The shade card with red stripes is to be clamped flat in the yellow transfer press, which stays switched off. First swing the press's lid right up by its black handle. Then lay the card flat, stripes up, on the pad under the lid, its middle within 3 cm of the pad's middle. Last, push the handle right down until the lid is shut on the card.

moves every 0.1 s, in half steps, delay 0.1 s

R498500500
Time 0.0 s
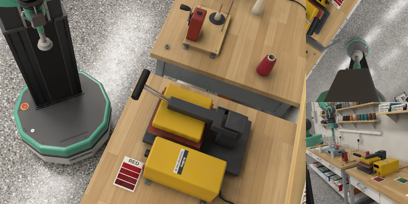C560 R434703410500600500410500456040e409582466

R498504500
R498518500e500518500
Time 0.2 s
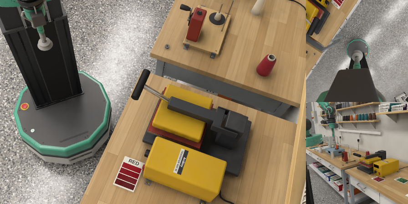C560 R434703410500600500410500456040e409582465

R498536498e500536500
R498548498e500546498
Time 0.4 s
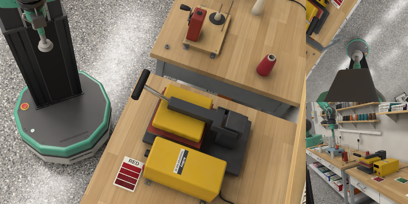C560 R434707410500600500410500456040e409586465

R498552498e503546494
R498550500e501544496
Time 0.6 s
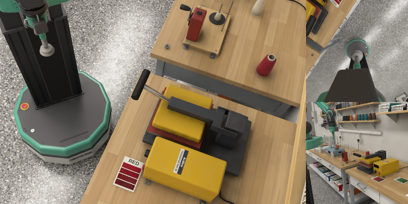C560 R434712410500600500410500456040e410591464

R496544499e500542500
R496534499e497540506
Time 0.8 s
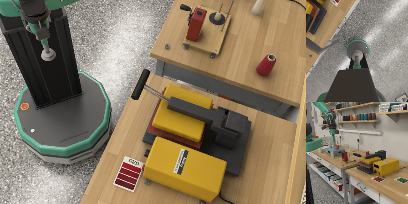C560 R434717410500600500410500456040e410595464

R498520500e496534511
hold
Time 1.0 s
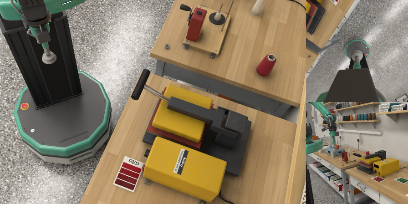C560 R434720410500600500410500456040e409599465

hold
hold
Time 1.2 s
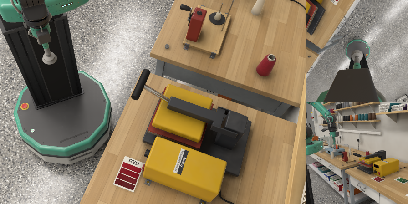C560 R435720410500600499410500456040e409600466

hold
hold
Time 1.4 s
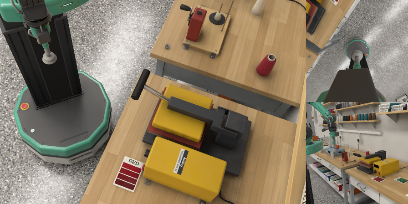C560 R434720410500600500410500456040e409599466

R516504480496496497500
R536506460491494494500
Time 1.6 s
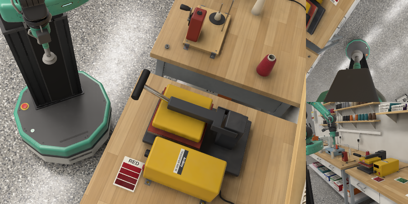C560 R436720409501600499411500455040e410600465

R553508440485492493500
R565510430481490491500
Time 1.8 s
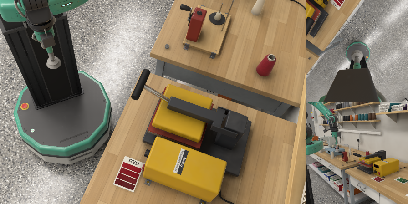C560 R441721403503600494412500453040e412600461

R572510427482490489500
R573510430480490488500
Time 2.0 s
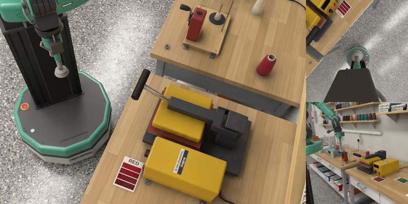C560 R449722395507599488414500449040e415602456

R577510432480490486500
R580510437480490486500
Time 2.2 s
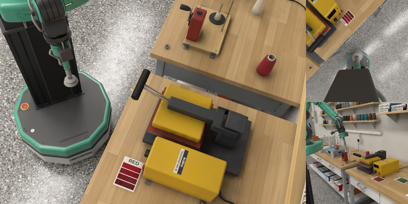C560 R458723388512597481416500446040e418603452

R583510444478490486500
R588510449478490484500
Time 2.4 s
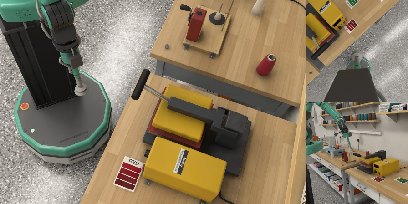C560 R467725382517595474418499443040e422605448

R589510455479490482500
R586510461480488484500
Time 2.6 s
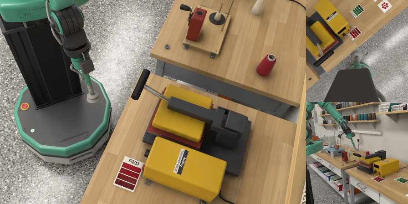C560 R477726377523592468420500440040e426607445

R568508472484490487500
R546504482490494490500
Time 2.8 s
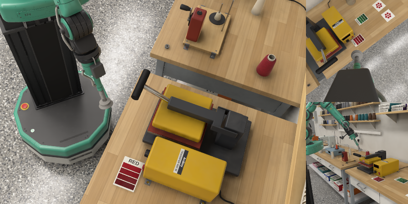C560 R485727374529589464422500437040e429610443

R524502492493498493500
R511500498
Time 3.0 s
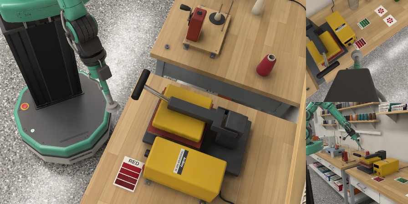C560 R488727372531587462423500436040e431611442

hold
R498498500
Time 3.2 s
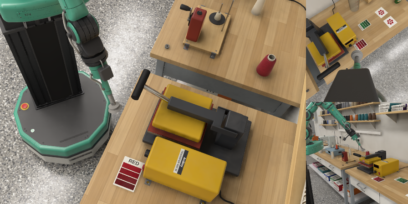C560 R489727372532587462423500436040e431611442

hold
hold
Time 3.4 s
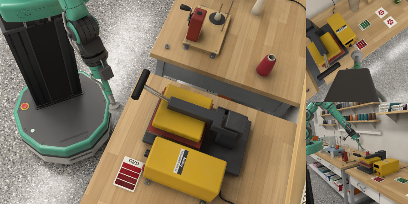C560 R489727372532587462423500436040e431611442

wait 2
R494498501
hold
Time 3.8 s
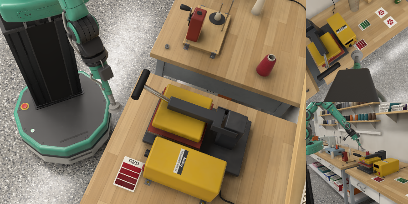C560 R489727372532587462423500436040e431611442

hold
hold
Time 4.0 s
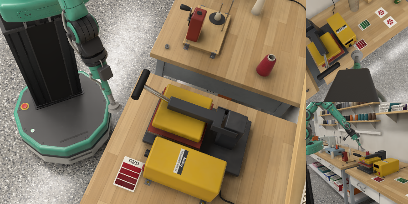C560 R488727372532587462423500437040e431611442

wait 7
R501510504496498497500
R502522502493498495500
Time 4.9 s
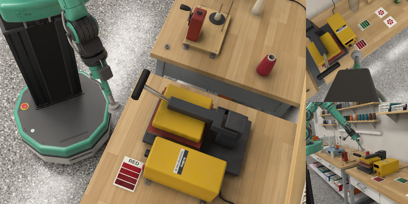C560 R489728373532586461423500436040e431611442

R501528504493498495500
R503526507493498493500
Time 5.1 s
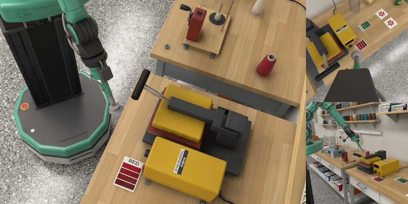C560 R489731373534585459423500436040e432612441

R507534507492498490500
R512560510486496485500
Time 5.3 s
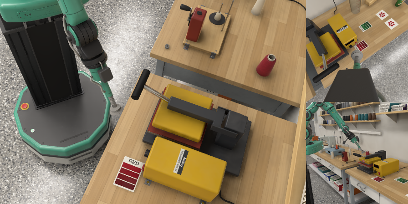C560 R490735374537582457424500435040e433614440

R518584515481494482500
R521594520477492480500
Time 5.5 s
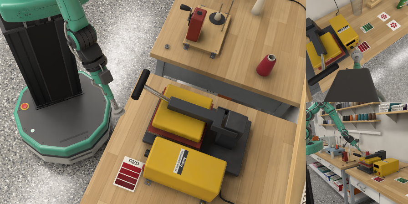C560 R492744375543577452425500434040e438620436

R524584523477492480500
R532566534483490483500
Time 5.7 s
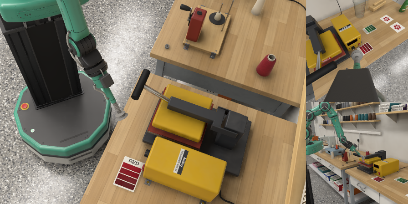C560 R495753378549570448427500431040e444629431

R537544541486488485500
R538524547490486490500
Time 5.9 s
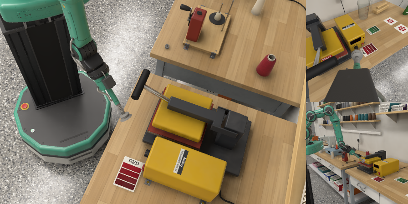C560 R499758382555564447430500429040e449636430

R534512551495486493500
R526502549499486496500
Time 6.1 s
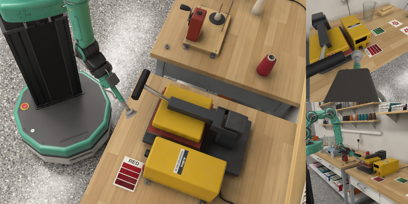C560 R503760387559562448434500425040e452639432

R518494546500488498500
R516486537500490500500
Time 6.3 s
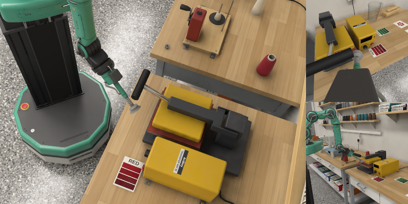C560 R505760392561562451437500422040e453638434

R516472525500492502500
R514450511502494502500
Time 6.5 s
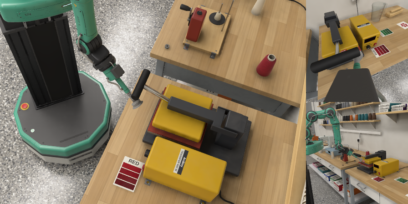C560 R507757395562562452439500420040e453636436

R516426499504498503500
R526402490503498505500
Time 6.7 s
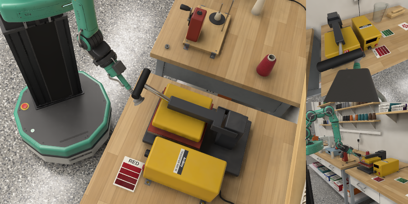C560 R508751396562563454440500420040e450630438

R532394490505498507500
R539390487505498507500
